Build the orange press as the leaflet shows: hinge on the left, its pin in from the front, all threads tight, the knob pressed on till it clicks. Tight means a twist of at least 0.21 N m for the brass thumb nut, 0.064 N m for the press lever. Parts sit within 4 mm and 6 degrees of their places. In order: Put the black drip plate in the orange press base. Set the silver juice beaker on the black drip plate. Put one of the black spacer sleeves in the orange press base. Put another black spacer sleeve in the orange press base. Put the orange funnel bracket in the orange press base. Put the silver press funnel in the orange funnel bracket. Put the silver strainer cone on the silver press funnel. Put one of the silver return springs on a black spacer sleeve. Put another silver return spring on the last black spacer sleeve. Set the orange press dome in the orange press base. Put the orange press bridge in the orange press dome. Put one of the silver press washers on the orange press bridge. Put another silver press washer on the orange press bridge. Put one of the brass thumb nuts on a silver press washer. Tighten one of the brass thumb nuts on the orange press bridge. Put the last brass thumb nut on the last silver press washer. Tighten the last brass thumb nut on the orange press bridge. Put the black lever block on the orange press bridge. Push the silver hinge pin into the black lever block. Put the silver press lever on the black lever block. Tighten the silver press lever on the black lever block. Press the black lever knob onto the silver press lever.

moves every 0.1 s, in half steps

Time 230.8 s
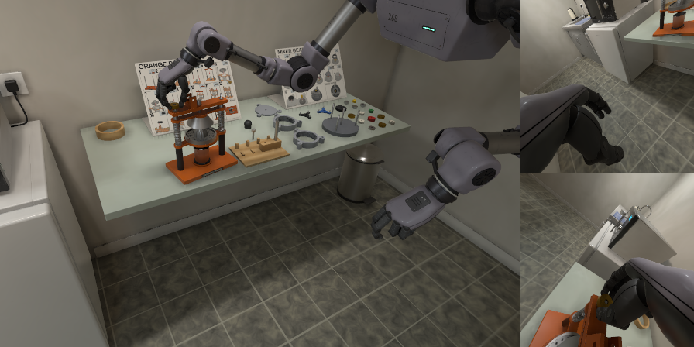C536 R441607488498600504405499467020t516529624i522563625m505564625r488543556l472541551e539585509 L588632388508598519596487525060t515491624i524416625m505416626r489460566l473463560e682573414

R498502499502602501500
R496502499502604501500
R496502499502602501500
R498500499502598501500
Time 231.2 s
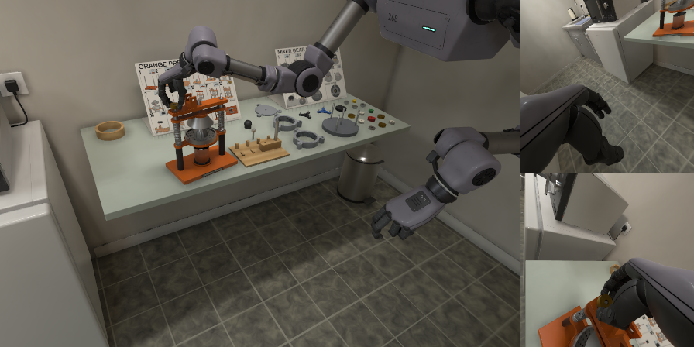C536 R440607488501600504409499540020t515528624i522563625m505563625r488543556l472541551e539582493 L588632388508598519596488525060t515491624i524416625m505416626r489460566l473463560e682573414

R498502501502600501500
R496502501502602499500
R498500501502602499500
R498500501500596500500
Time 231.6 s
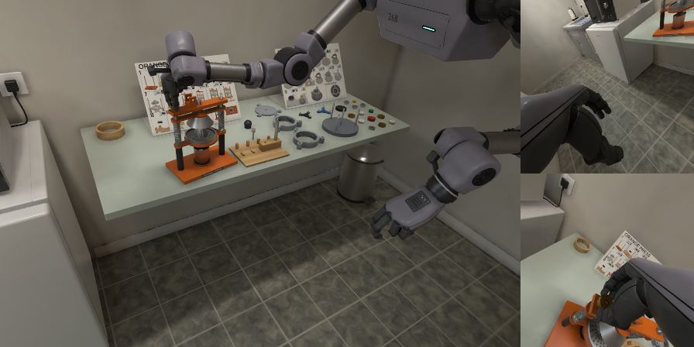C536 R440607489504600503459499591020t514528624i522563625m505564625r488543556l472541551e527569485 L588632388508598519596488525060t515491624i524416625m505416626r489460566l473463560e682573414

R498500501500592500500
R500500500500560500500
R500500500500526500500
hold
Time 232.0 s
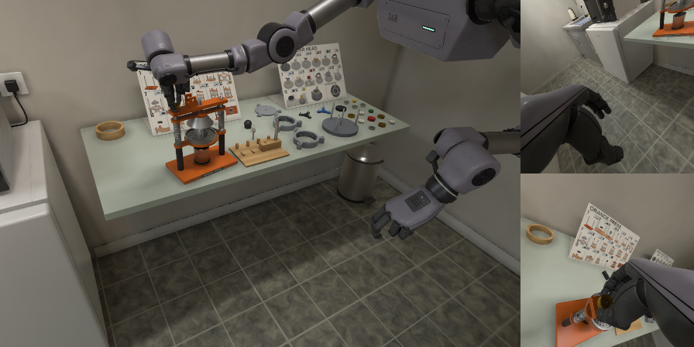C536 R440607489505600501503499600020t514528624i522563625m505564625r488543556l472541551e516555482 L588632388508598519596488525060t515491624i524416625m505416626r489460566l473463560e682573414

hold
Rt503515496i500495498m500492497
R500500500500498500500t501506499i500498500m500496499
R500500500500496500500t500499500i500501500m500501500
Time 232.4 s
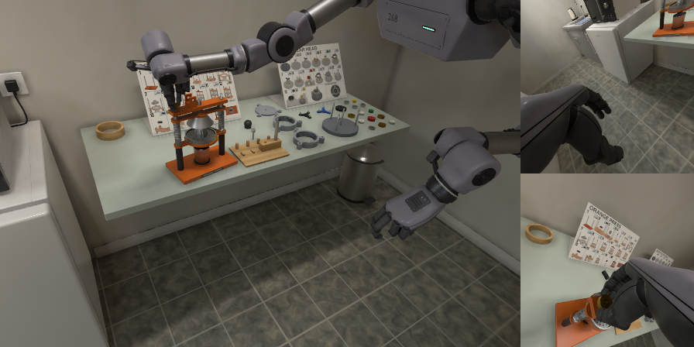C536 R440607489505600501502499600021t514528625i522563625m505564626r488543556l472541551e516555482 L588632388508598519596487525060t515491624i524416625m505416626r489460566l473463560e682573414

R498500499500490500500
R499502498498460499500t500499500
R501502498496428499500i500501500m500501500
R502502499496408499500t500498500i500503500m500502500
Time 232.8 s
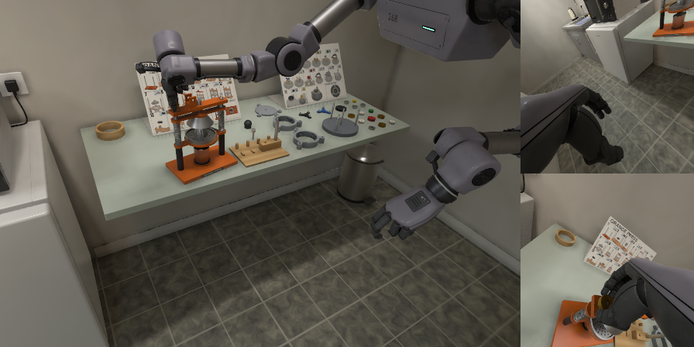C536 R440607489505600500467501594025t514526625i522565625m505566626r488543556l472541551e523564484 L588632388508598519596487525060t515491624i524416625m505416626r489460566l473463560e682573414

R500500500496398499500t500495500i501506500m500506500r500499502l500499502
R500500500494396500500i501506500m500506499r500498506l501498505
R502500501494398500500t501498499i500504500m500503499r500497507l501497505
R502500501494400500500t501500500r500498507l500498505
